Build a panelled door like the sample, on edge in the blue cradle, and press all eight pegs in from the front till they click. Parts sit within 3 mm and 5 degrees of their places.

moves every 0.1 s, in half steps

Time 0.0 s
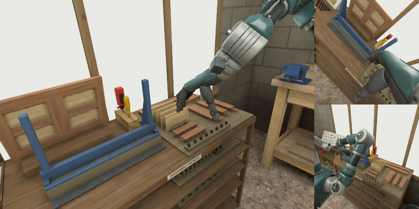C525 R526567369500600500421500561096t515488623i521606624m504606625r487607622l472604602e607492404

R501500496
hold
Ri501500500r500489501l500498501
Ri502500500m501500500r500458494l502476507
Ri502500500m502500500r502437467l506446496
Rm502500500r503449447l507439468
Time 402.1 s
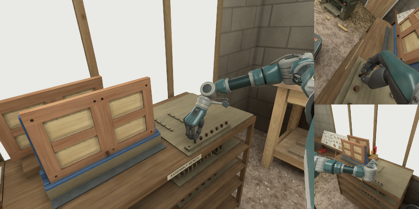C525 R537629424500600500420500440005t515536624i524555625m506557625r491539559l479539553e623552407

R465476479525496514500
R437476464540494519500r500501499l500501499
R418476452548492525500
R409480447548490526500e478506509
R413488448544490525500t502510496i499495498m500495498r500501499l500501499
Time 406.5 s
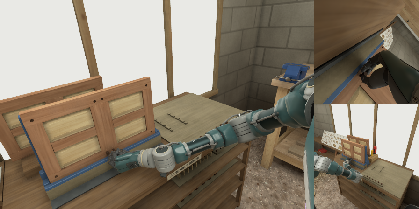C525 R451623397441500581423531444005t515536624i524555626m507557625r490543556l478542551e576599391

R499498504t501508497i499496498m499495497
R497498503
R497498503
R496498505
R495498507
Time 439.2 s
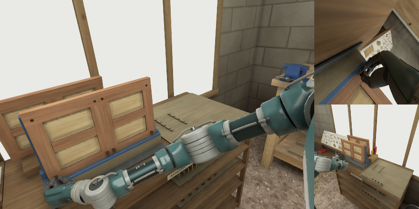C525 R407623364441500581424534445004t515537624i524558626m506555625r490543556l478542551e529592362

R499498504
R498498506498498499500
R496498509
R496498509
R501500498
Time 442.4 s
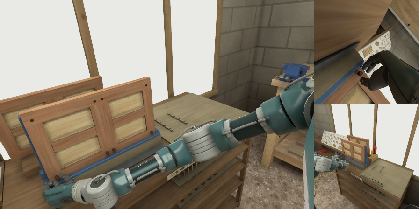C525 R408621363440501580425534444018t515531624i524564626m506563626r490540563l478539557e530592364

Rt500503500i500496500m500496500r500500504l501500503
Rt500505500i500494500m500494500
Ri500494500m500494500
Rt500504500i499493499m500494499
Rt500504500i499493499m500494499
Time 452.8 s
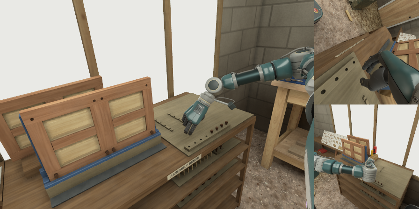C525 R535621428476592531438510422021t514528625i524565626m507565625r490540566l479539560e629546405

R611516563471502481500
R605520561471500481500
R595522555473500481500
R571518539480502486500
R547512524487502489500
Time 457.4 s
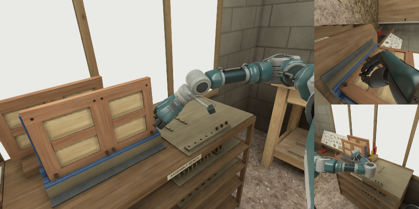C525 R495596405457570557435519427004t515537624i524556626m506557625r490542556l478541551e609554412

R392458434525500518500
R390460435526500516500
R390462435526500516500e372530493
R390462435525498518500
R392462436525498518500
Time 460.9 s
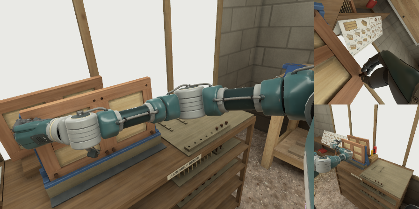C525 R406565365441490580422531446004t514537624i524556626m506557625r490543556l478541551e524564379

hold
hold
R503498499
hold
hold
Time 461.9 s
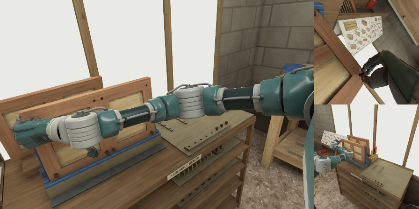C525 R406565366441490580422531446004t514537624i524556626m506557625r490543556l478541551e524564379

R498498499
R497498501
R497498503
R499498504
R499498502
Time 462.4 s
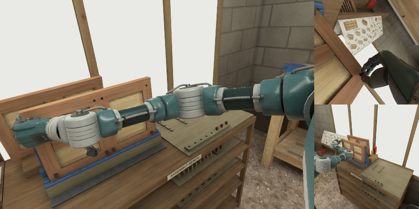C525 R405565366441490580422531446004t515537624i524557626m506557625r490543556l478541551e524563379

R499498504
R496498505
R495498507
hold
R501500498
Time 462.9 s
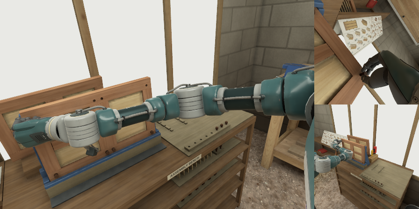C525 R405564367441490580422531446004t514537624i524556625m506556625r490543556l478541551e524563379

R503500499
hold
hold
hold
hold
R501500503t504517495i498488496m500493497
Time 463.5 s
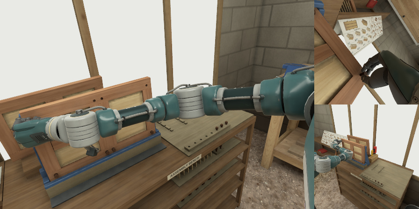C525 R405565367441490580422531446004t514537624i524556625m506556625r490543556l478541551e524563379

R500500504t504523491i497485494m499490495
R498500506
Rt504523490
R497500507i496485494m500490495
hold
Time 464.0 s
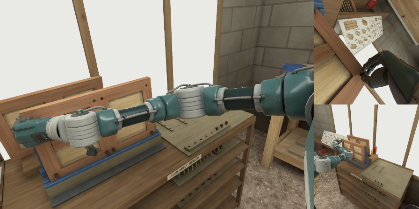C525 R405565367441490580422531446003t515538624i524555626m506556625r490543556l478541551e524563379

R496500509
R494500511
R494498511
R493498512t503517494i497489496m500492497
Rt501506498i499496499m500497499
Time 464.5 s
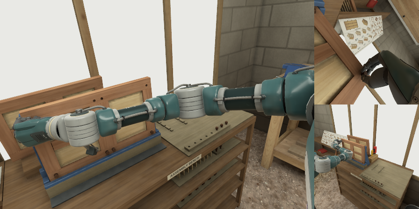C525 R404565368441490580422531446003t515537624i524556626m506556625r490543556l478541551e524563379

R498498506t500499500i500501500m500501500
R500498504m500502500
Rt500499500i500502500m500502500
Rt500498500i500502500m500503500
Rt500495500i500507500m500506500r500499501l500499501
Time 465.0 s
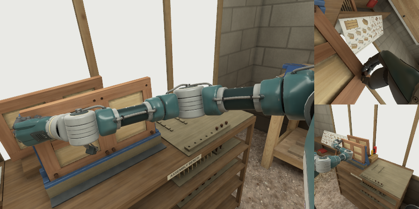C525 R404565369441490580422531446010t515534624i524558626m506559625r490543556l478541551e524563379

Rt500495500i500507499m500507500r500499502l500499504
Rt500497500i499507499m500503500r500499505l500499503
Ri499506500r500499504l501499506
Rr500499507
R502500494t501501500i500504500m500501500r500499506l501499504
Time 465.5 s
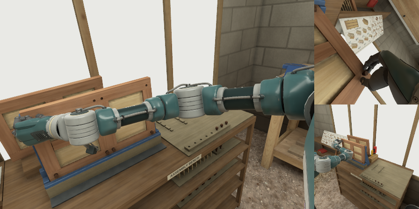C525 R404565369441490580422531446019t515530624i523566625m506564625r490541563l479539558e524563379

R505500491t501506499i500499500m500499500r500499503
R512500479t501511497i500495499m500496499r500500498l500500498
R520498469t501516495i500491499m500493498l501500497
R516494474t500495501i501499501m500501501r500500502l500500501
R507490488r500500502l500500502
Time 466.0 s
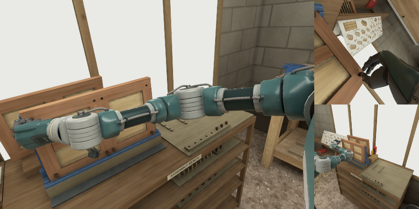C525 R407564364441490580422531446008t516538622i524562625m506561624r490540564l479539558e524564379

R501488496t499488503l500500502
R501490496r500500501l500500501
hold
R501496496
Rt500503500i500497500m500497500
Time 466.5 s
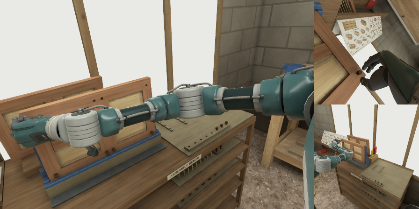C525 R407563364441490580422531446018t515530624i524564626m506563625r490540566l479539560e524563379

Rt500505500i500494500m500495500
Rm500495500
Rt500504500i500494500m500495500
Rt500504500i500494500m500495500
Rt500504500i500494500m500495500
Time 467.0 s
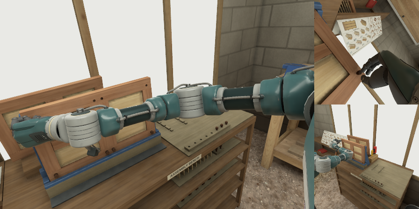C525 R407563364441490580422531446005t515536624i524556626m506556626r490540566l479539560e524563379

Rt500504500i500495499m500495499
Rt500504500m500496499
R501500498t500504500m500497500
R499500504t500503499i499498500m500499500
R495500509t501510496i498494498m500495498r500500498l500500498
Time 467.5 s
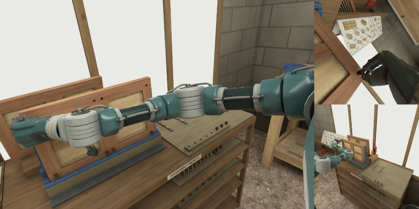C525 R406563365441490580422531446000t515541624i524551625m506551625r490540566l479539560e524563379

R493498512t502518492i497490496m499491495r500500497l501500497
R495498513t501511496i498495498m500495497
R492500521t501502500i500499500m500499500r500500497l501501497
R490500526m501500500r500500497
R491500529t501503499i500501500l500500498
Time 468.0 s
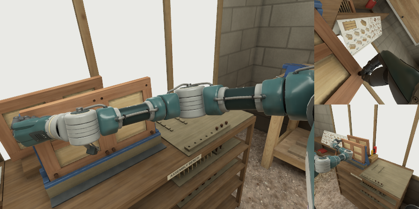C525 R405563366440491579423531445000t514540625i523547624m506550625r491540561l479540555e524563379

R491500531r499501498l500501499
Ri501502501
R497498518t500504499i501502501r500501500
R506496502
R511496487l500499500
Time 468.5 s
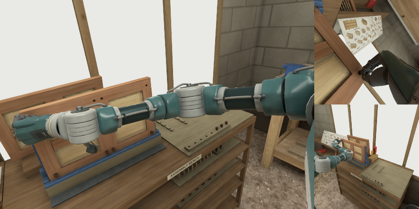C525 R405563367441491580422531446000t515541624i524550625m506550625r490541560l479541554e524563380

R511496483
hold
hold
Ri499498499
hold
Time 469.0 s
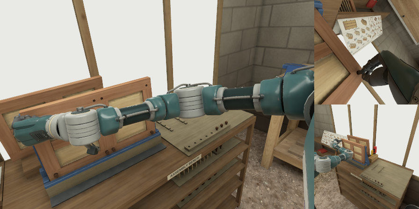C525 R406563366441490580422531446000t515542624i524550625m507550625r490541560l478540554e524563379

hold
Rt500502499
R500500496
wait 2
Rt500503499
hold
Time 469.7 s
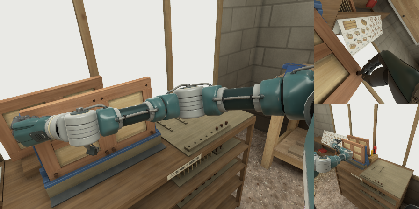C525 R406563365441490580422531446000t515541624i524550625m507550625r490541560l478540554e524563379

R513500500496500499500t500501499i500499500m500499500r499500501l500500501
R530504507493498495500t500495500i501506501m500506500r500500502l500500502
R557508519487498489500t500489500i500511500m500512500r500498503l501499503
R586514532479496482500t499488501i501514501m500514501r500498504l501499503e560494567
R607520544475496476500i500510500r500499503e582488582
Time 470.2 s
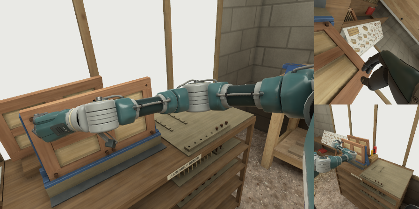C525 R420566370439506579426532440016t514531624i524562626m507563625r490539564l479539558e532563388

R620524551475496476500t500496500m500504500l500500502
R622528552475496476500t501499500r500501501
R621532554474498478500r500501501
R618532555476498478500
R618532557476498478500
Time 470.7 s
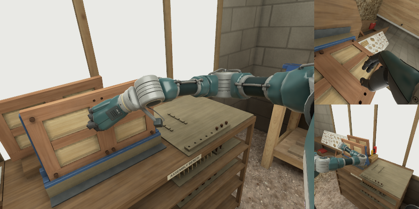C525 R451575385440535572435531431021t515529624i524565625m507565625r490540566l479539559e560562407

R617534559476496478500
R616534561478496479500
R616536561478498479500
R614538560477498481500
R614538560479498482500
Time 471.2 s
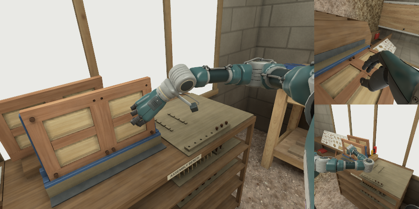C525 R482586401446558561443527423021t515529624i524565625m507565625r490540566l479539559e594556413

R614538562479498482500
R611540563479498482500
R611542563479498482500
R612544561478498479500
R609542562478496479500
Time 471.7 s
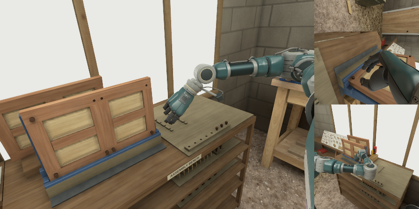C525 R512597417457577546449521417021t515529624i524565625m507565625r490540566l479539559e621548408

R609544562480496480500
R607546561479496482500
R608548560478498479500
R608550560476498478500
R606552559476496478500
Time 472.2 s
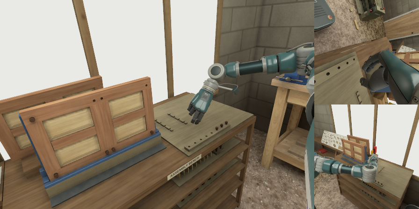C525 R542611433470592527455512412021t515529624i524565625m507565625r490540566l479539559e632543404

R605554561476496478500
R602556557477496476500
R595556555477496476500
R578548544480496480500
R555536529485496484500e463524514
